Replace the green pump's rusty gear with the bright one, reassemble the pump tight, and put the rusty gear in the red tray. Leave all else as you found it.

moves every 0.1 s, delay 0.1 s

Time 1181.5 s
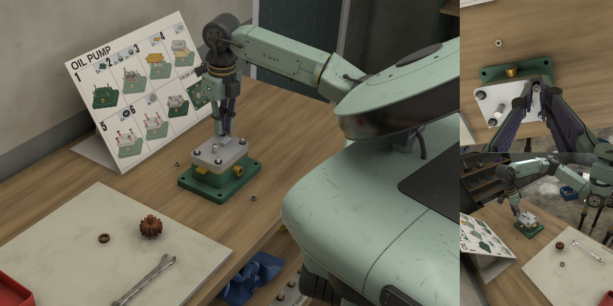C535 R493685540500600500578500563011e570643497

R500500500500543500500
R500500500500529500510
R500500500500514500508
hold
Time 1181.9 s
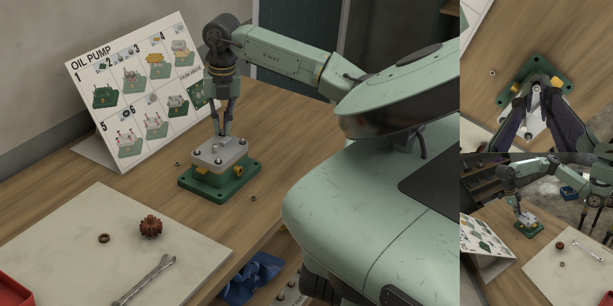C535 R493685541500600500600500506012e570643496

hold
R500500500500487500500
R500500500500465500500
R500500500500449500500
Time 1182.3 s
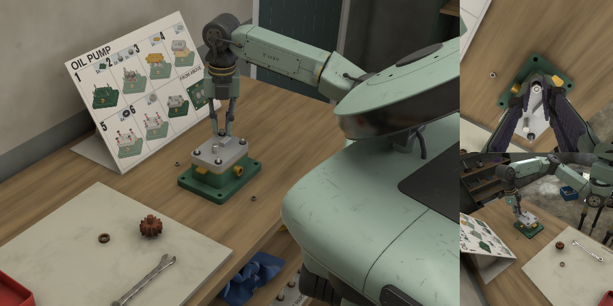C535 R493685540500600500600500509019e570643496

R500500500500443500500
R500500500500443500500
R500500500500443499500
R500501500500442499500
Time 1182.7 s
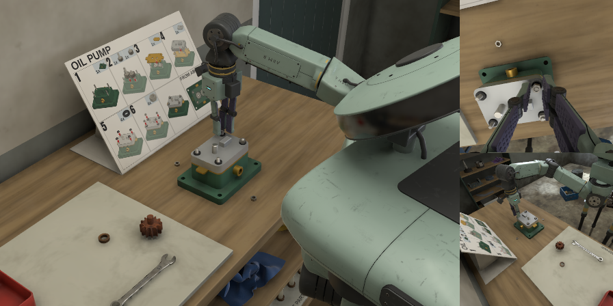C535 R493685541500600500564500577019e570648499

R500500500500444500500
R501500500500442500500e501504501
R501500500500442500500e501500500
R500500500500443500500
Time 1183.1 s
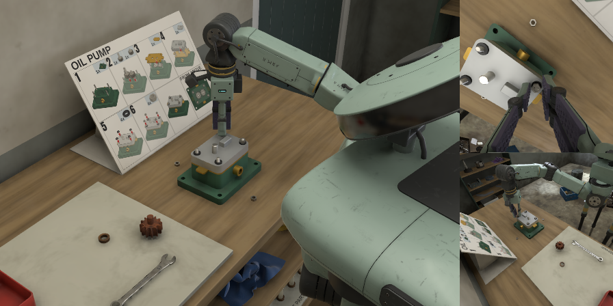C535 R493685541500600500486500599019e569652501

R500500500500444500500e500499500
R500501500500443500500e501496498
R501500500500443500500
R500500500500447500500e499501501
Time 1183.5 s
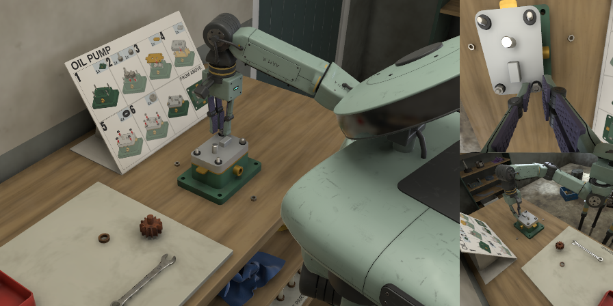C535 R493685541500600500417500556019e569652501

R500500501500455500500e500497499
R500499500500469500500
R500500500500486500500
hold
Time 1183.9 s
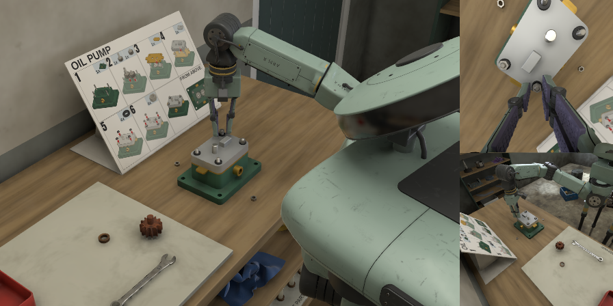C535 R493685541500600500400500495019e569652501

hold
R500500500500500500500
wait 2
R500500500500500500481
hold
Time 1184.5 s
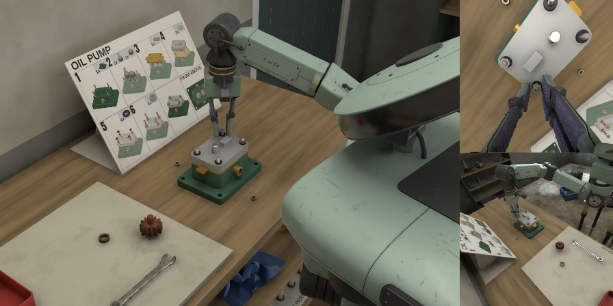C535 R493685541500600500400500491019e569653501

hold
hold
hold
hold
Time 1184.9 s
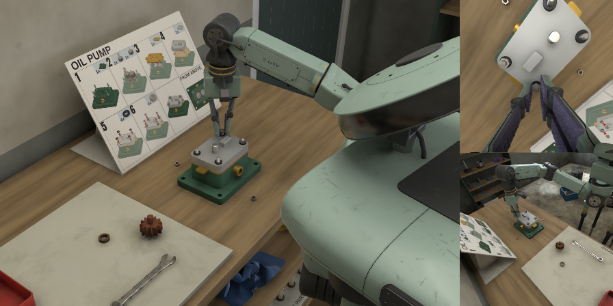C535 R493685541500600500400500491013e569653501

hold
hold
R501500500500513500500
R500500500500535500500
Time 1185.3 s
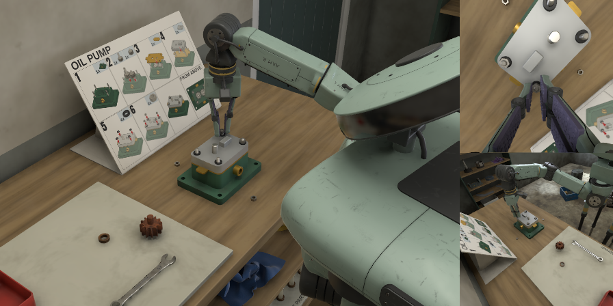C535 R493685541500600500400500491012e569653501

R500500500500551500500
R500500500500555500500e501484493
R500500500500556500500
R500500500500558499500
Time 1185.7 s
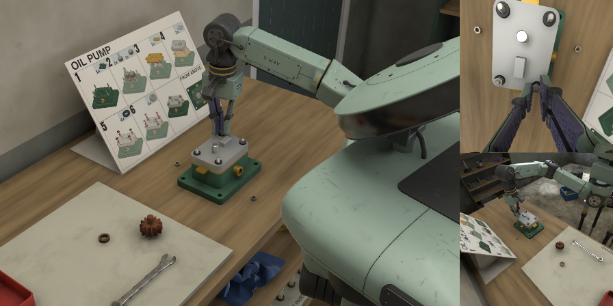C535 R493685540500600500414500551011e570648499

R500500500500557499500
R500500500500557500500e500494497
R500500500501556500500e500498499
R500500500500557500500e500499500
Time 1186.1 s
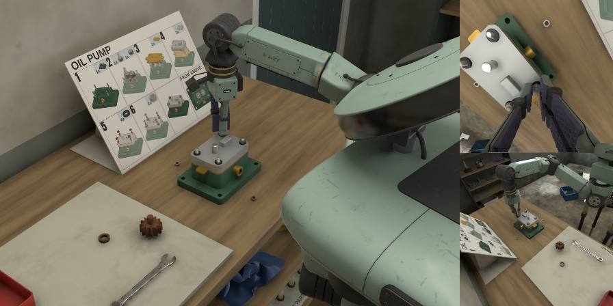C535 R493685540500600500482500598011e570643497

R500500500500556500500e500500501
R500500500500557500500
R500500500500557500500e499501501
R500500500500556500500e499502501
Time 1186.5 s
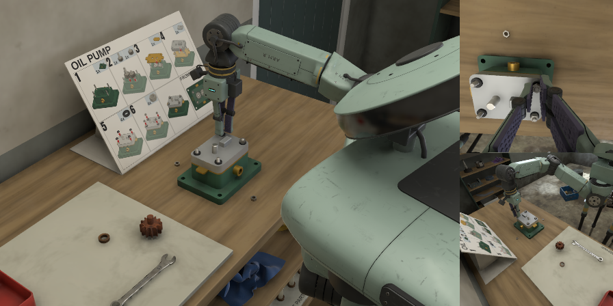C535 R493685540500600500561500579011e570642496

R500500500500552500500e499505503
R500500500500546500500
R500500500500532500510
R500500500500515500508
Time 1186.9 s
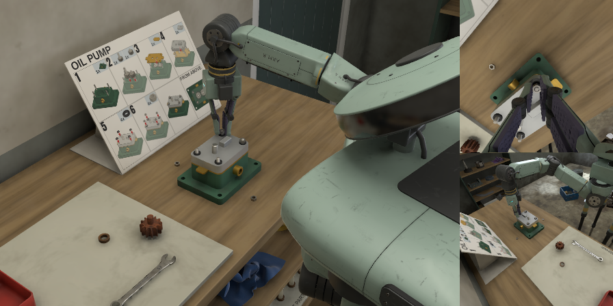C535 R493686540500600500599500516011e570644497

hold
hold
hold
hold
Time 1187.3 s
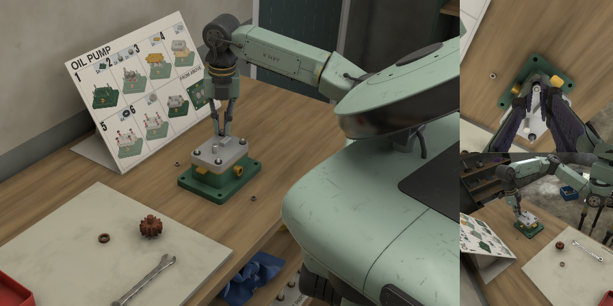C535 R493686540500600500600500503011e570642496

hold
hold
R500500500500487500500
R500500500500465500500
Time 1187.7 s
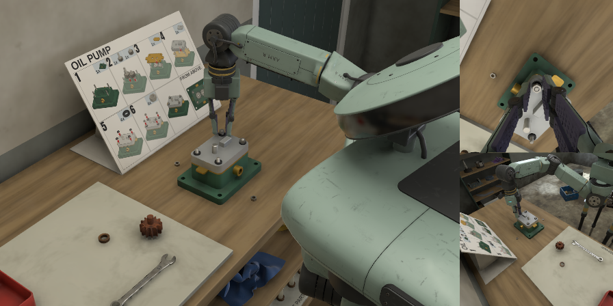C535 R493686540500600500600500503019e570643496

R500500500500449500500
R501500500500444499500
R500500500500444500500
R500500500500443500500
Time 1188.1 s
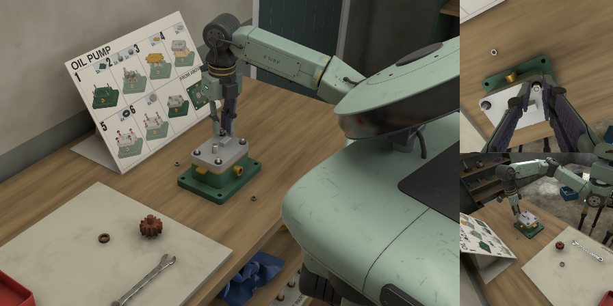C535 R493685540500600500578500562019e570647498

R500501500500443500500
R500500499500444500500
R500500500500443500500e499502501
R500500500500443500500
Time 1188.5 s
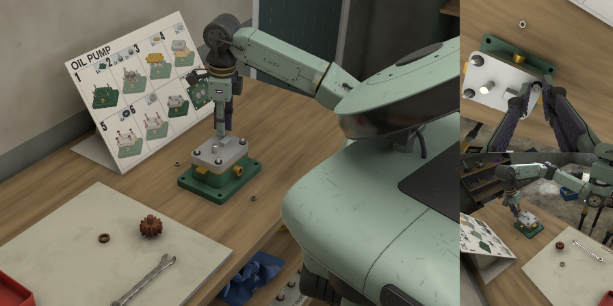C535 R493685540500600500507500600019e569653501

R501500500500443500500
R500500500500443500500e500497499
R500500501500443500500
R501499500501444500500e500502501
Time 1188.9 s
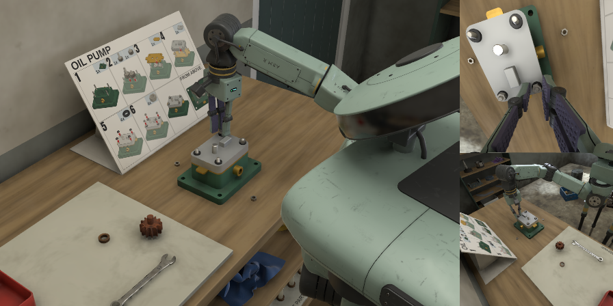C535 R493686540500600500429500571019e569653501

R500501500500450500500e501496498
R500501500500458500500
R500499500500474500500
R500500500500488500500
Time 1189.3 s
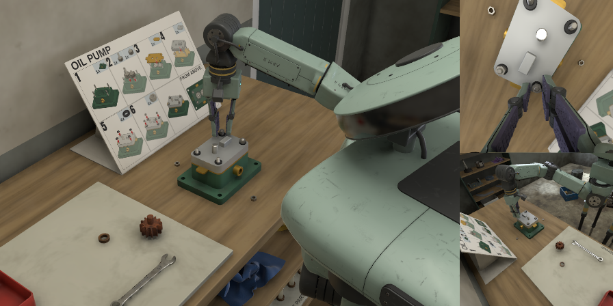C535 R493685540500600500400500506019e569652501

hold
hold
hold
R500500500500500500481
hold
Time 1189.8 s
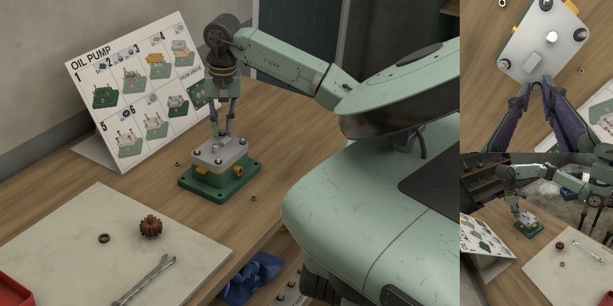C535 R493685540500600500400500496019e569653501

hold
hold
hold
hold
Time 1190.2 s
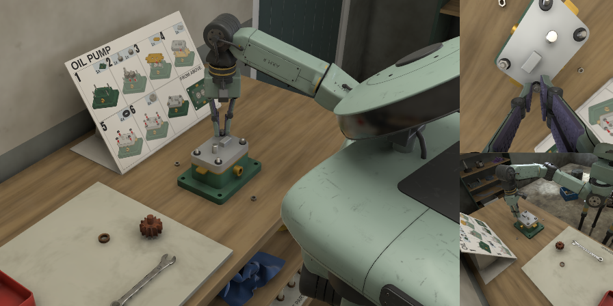C535 R493685541500600500400500495012e569653501

hold
hold
R500500500500513500500
R500500500500535500500
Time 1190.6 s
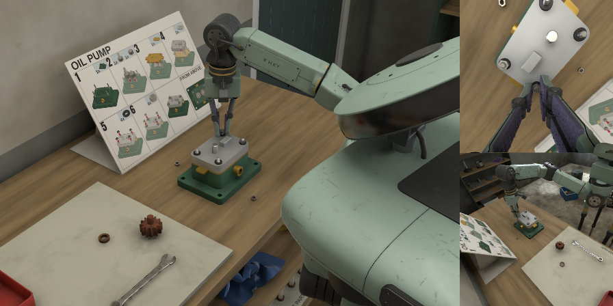C535 R493685541500600500400500497011e569653501

R500500500500551500500
R500500500500556500500e501484493
R500500500500556500500
R500500500500556500500
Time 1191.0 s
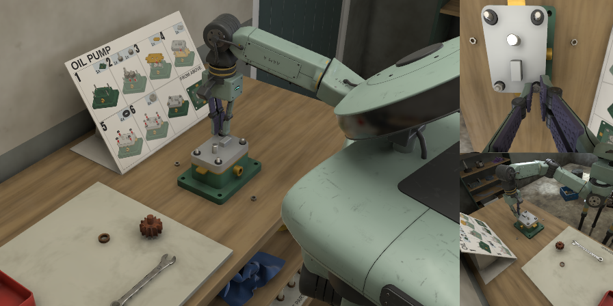C535 R493686540500600500424500565011e570648499

R500500500500557500500
R500500500500558500500e499494498
R500500500500557500500e500498499
R500500500500558500500e499499500
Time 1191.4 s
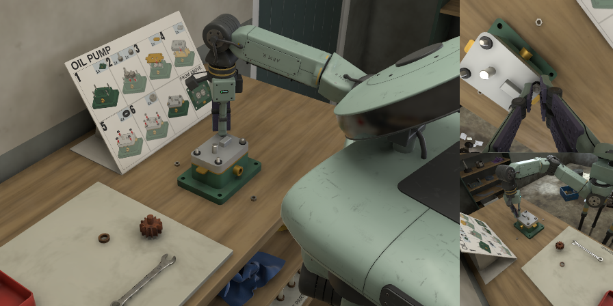C535 R493686540500600500497500600011e570644497

R500500500500556500500e499501501
R500500500500556500500
R500500500500557500500e499501501
R500500501500557500500
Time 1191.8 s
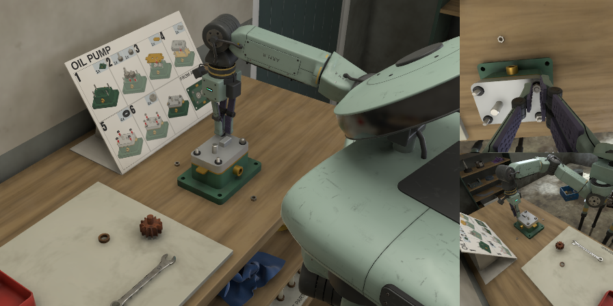C535 R493686540500600500572500569011e570643496

R500500501500551500500e499501501
R500500500500540500500e500505503
R500500500500526500510
R500500500500512500508
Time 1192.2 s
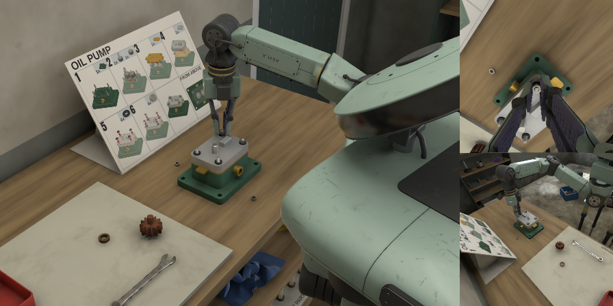C535 R493686540500600500600500509011e570644497

hold
hold
R500500500500487500500
R500500500500465500500
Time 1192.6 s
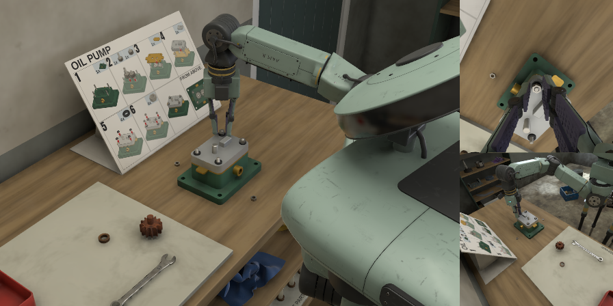C535 R493686541500600500600500505019e570644497

R500500500500449500500
R500500500500444500500
R500500500500444500500
R500500499500443500500
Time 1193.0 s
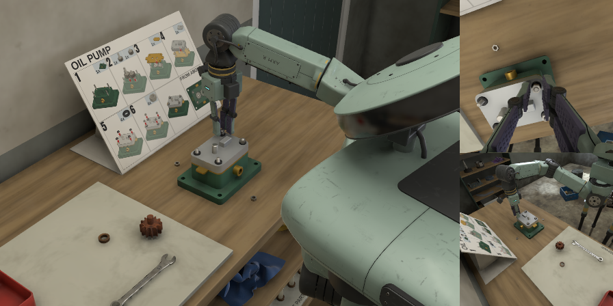C535 R493686541500600500572500569019e570648499

R500500500500442500500
R500500500500443500500e499507503
R501500500500443500500e500500500
R501500500500443500500
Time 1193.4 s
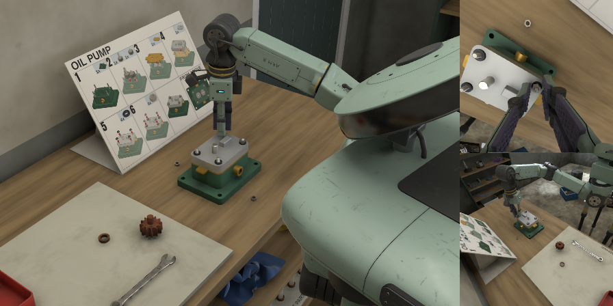C535 R493686540500600500496500600019e569653501

R500500500500444500500e499502501
R500501500500444500500e500496499
R500500500500443500500
R500500500500442500500e500501500
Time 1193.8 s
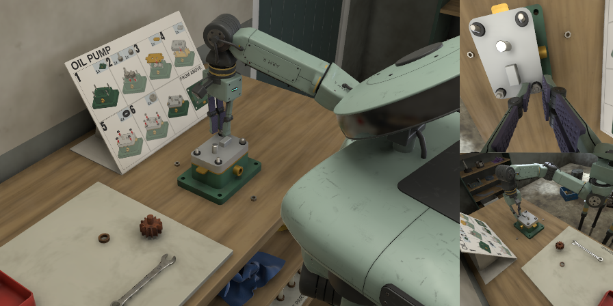C535 R493686540500600500423500564019e569652501

R500501501500449500500e500496498
R501500501500460500500
R500499500500473500500
R500500500500488500500
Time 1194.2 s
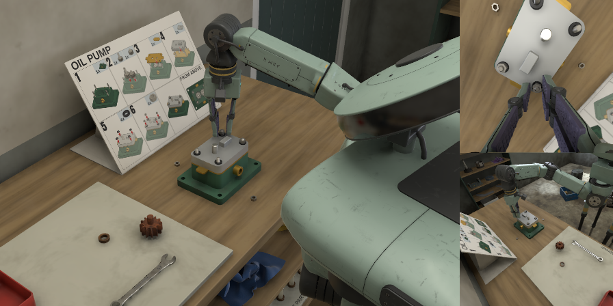C535 R493686541500600500400500501019e569652501

R500500500
hold
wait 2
R500500500500500500481
hold
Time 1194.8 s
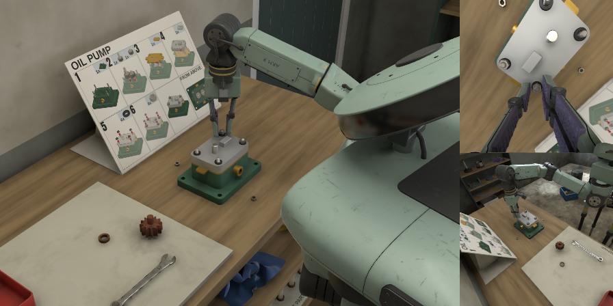C535 R493686541500600500400500496019e569653501

hold
hold
hold
hold
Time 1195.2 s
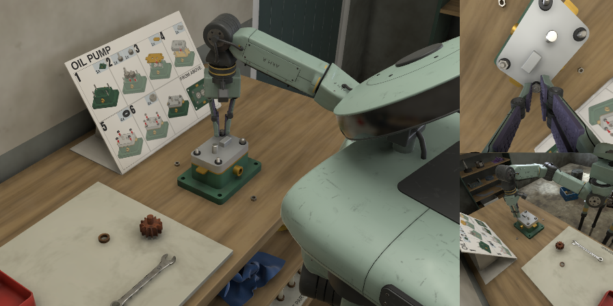C535 R493686541500600500400500496013e569653501

R500500500500504500500
R500500500500523500500
R500500500501544500500
R500500500501554500500
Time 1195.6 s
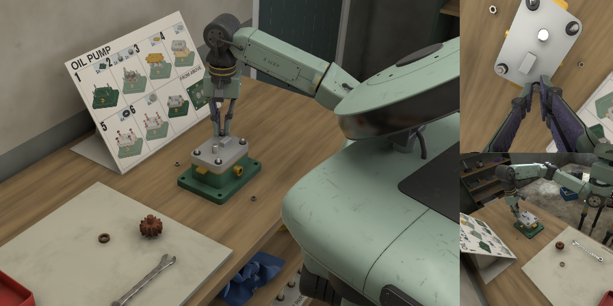C535 R493686540500600499402500518011e569652501

R500500500500557500500
R500500500500557500500
R500500500500557500500
R500500500500558500500
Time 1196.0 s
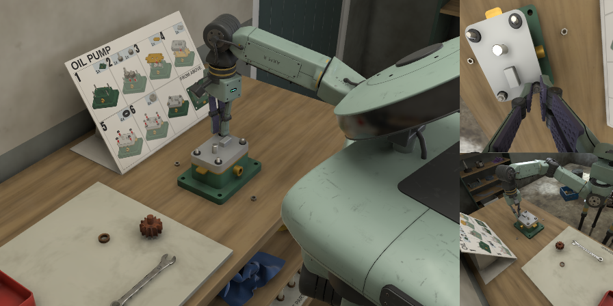C535 R493686540500600500447500585011e570647498

R500500500500557500500e499493497
R500500500500557500500
R500500500500558500500e499499500
R500500500500557500500e499502502
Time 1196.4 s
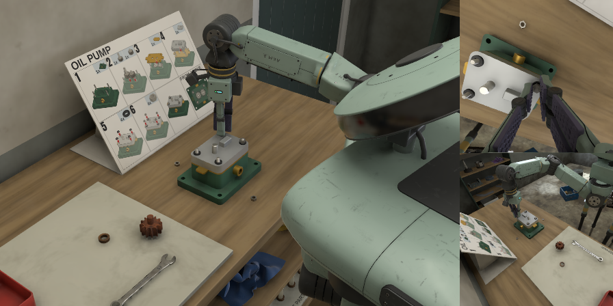C535 R493686540500600500528500596011e570643496

R500500500500557500500
R500500500500558500500e499500501
R500500500500555500500
R500500500500547500500e499503502
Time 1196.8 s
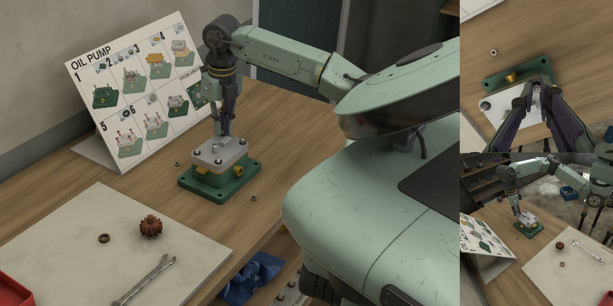C535 R493686540500600500589500545011e570643496

R500500500500535500510e499506503
R500500500499520500508
hold
hold
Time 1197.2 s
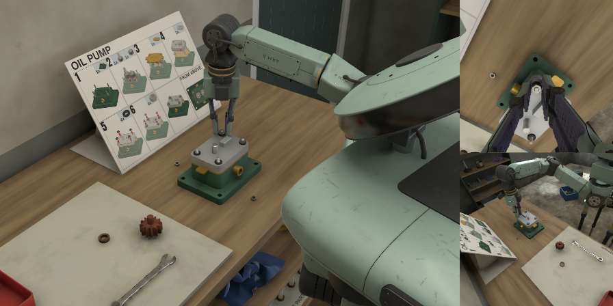C535 R493686541500600500600500503019e570644497

R500500500500496500500
R500500500500476500500
R500500500500455500500
R500500500500446500500
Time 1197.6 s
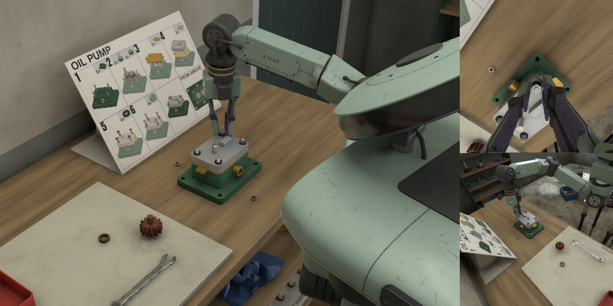C535 R493686540500600500596500526019e570645498

R500501500500444500500
R500500499500442500500
R500500500500444500500
R500500500500443500500
